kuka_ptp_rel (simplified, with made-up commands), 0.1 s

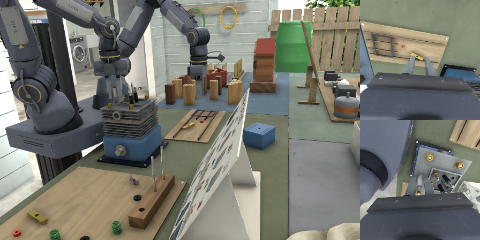R joints -30 13 19 126 -21 60 124, 257 -46 209, 0 0 -100, 89 46 0, 20. L joints 12 25 16 104 -32 57 -147, 446 242 154, 0 0 -100, 22 -98 0, 26. Torso joints 524. Base. Camera 926 -805 462, -45 82 -34, 88 47 -5

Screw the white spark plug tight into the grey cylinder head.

R: PTP_REL {A1 -1.35, A2 -0.07, A3 -1.70, A4 -0.05, A5 0.34, A6 -0.19, A7 11.65}
R: GRIP(0.0)
